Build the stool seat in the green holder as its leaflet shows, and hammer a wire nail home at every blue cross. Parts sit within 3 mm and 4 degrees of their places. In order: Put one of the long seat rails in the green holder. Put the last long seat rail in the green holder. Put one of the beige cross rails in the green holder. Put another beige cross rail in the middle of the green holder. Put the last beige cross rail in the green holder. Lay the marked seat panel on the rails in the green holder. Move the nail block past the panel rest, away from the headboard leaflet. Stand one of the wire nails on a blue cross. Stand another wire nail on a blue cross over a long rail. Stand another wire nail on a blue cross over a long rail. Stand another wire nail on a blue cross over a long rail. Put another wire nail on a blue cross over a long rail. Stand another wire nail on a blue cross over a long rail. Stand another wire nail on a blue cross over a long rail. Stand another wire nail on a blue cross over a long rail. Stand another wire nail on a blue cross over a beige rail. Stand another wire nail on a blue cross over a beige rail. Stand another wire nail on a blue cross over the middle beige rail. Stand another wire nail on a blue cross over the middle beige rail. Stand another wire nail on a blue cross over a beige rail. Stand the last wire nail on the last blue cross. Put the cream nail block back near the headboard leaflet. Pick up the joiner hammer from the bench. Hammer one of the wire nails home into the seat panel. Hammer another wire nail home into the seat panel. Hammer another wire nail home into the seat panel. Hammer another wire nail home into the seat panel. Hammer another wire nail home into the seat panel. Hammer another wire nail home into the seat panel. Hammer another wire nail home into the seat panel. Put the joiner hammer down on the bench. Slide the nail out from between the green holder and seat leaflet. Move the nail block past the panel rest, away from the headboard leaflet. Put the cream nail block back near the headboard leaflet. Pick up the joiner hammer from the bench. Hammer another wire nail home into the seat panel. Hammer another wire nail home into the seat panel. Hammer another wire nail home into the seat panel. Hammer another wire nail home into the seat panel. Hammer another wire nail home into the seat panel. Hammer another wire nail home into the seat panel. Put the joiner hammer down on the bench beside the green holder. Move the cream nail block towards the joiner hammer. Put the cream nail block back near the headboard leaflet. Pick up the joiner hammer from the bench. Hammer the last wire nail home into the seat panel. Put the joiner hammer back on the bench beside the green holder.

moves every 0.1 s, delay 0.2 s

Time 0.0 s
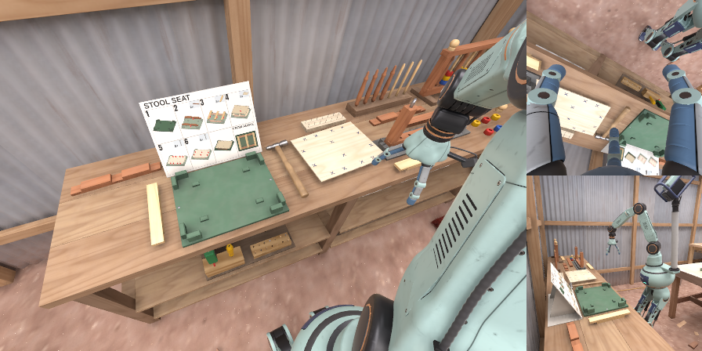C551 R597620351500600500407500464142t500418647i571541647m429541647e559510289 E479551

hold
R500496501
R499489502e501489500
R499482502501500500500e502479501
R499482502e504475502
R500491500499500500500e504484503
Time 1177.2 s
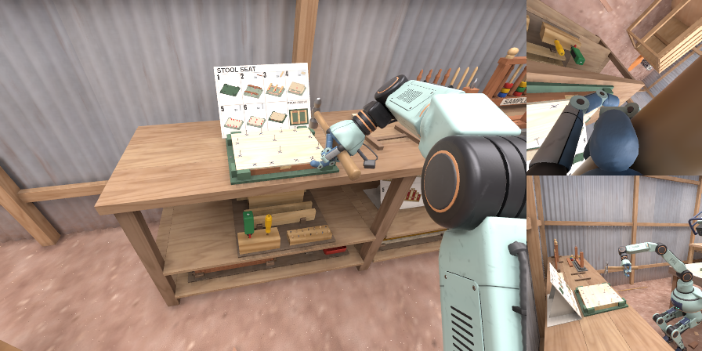C537 R532590380430571493432431476025t500499636i485490578m537479557e561537301 E490538

R502445498512495497500
R496552495481505505500
R495582501474507507500
R502495505502499500500
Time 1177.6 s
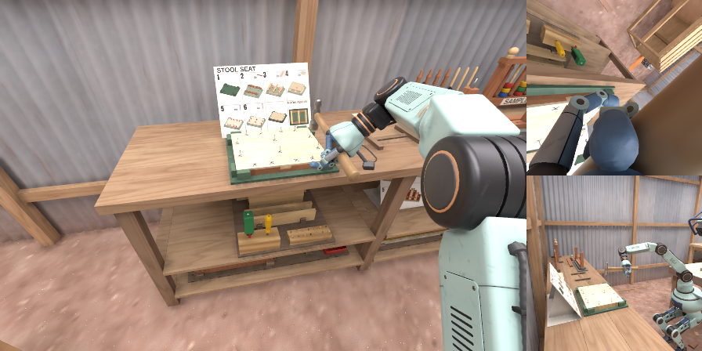C537 R532589380430571494432431476025t500499636i485490578m537478557e561536300 E490538

R504455500509495496500i529524443
R501475502503498499500
R500505500496501501500
R499510500496501502500
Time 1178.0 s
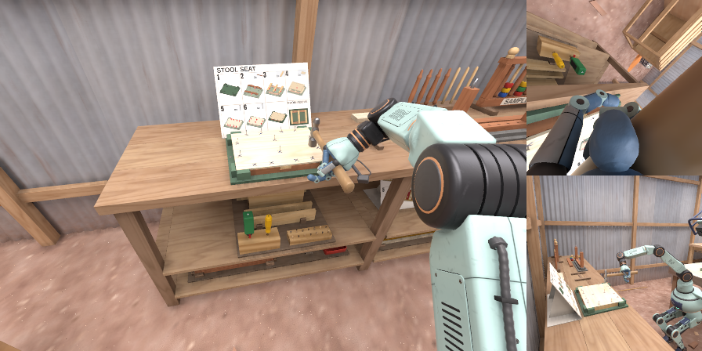C538 R531597380429570491432429482025t500499636i485490578m537478556e561540302 E490538

R500504500498500501500
R500501500
hold
hold
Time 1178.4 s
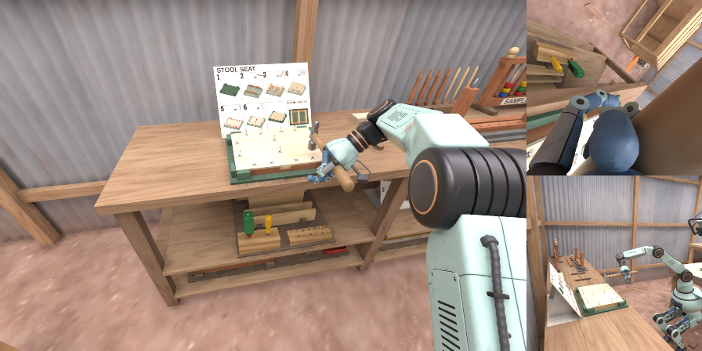C538 R531600380427567487434426487025t500499636i485490578m537478556e562543304 E490538

R501498500
hold
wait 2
R503463499514497496500
R504445497520495495500i530524442
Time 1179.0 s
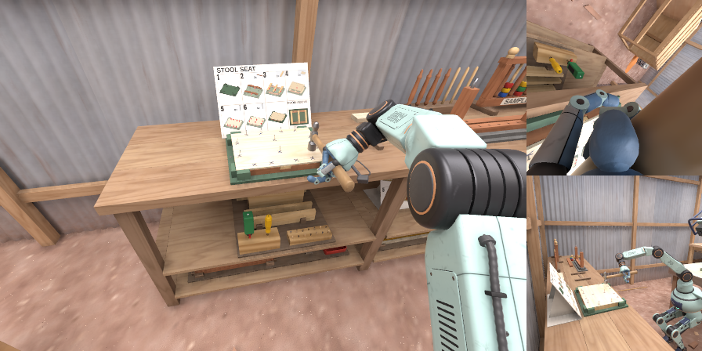C538 R531600380427567486434426488025t500499636i485490578m537478556e562543304 E490538

R498517494497502500500
R492600496471510506500
R497537502490503502500
R508425501523493493500
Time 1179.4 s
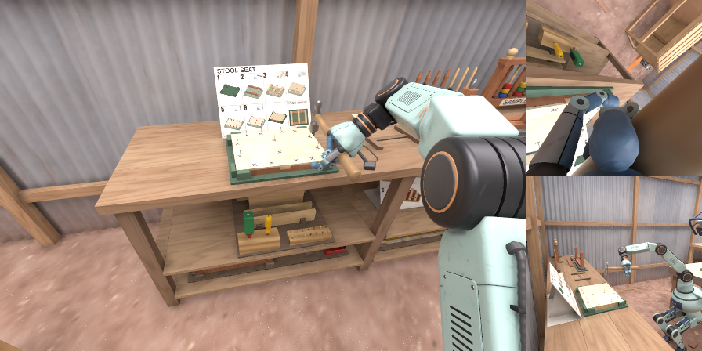C537 R532594380429570491432429481025t500499636i485490578m537478557e561539302 E490538

R501461493506496498500m443527463
R494571493475508506500
R496556503483505505500
R506437504520494495500
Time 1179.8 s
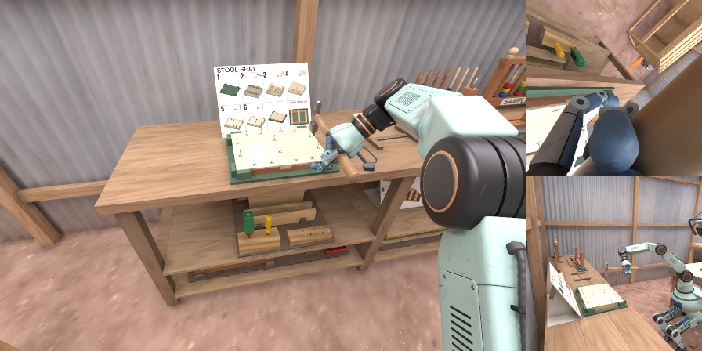C537 R532592380430571492432430478025t500499636i485490578m537479557e561537301 E490538

R502445494511495497500
R495550493481506504500
R495571502478507505500
R504461505513496497500
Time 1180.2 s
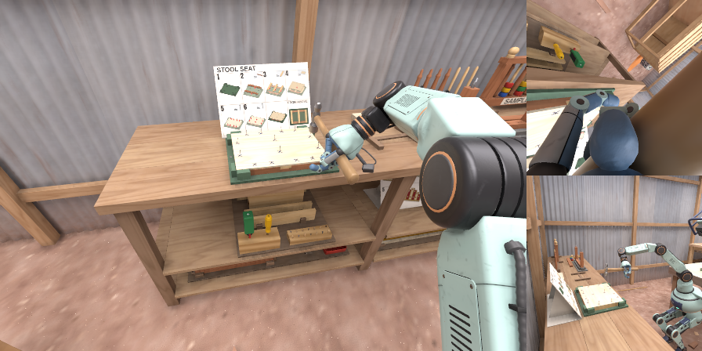C537 R532591380430571493432430477025t500499636i485490578m537479557e561537300 E490538

R505436497515493495500
R497529496487503503500
R494579499474508506500
R502485504504498499500
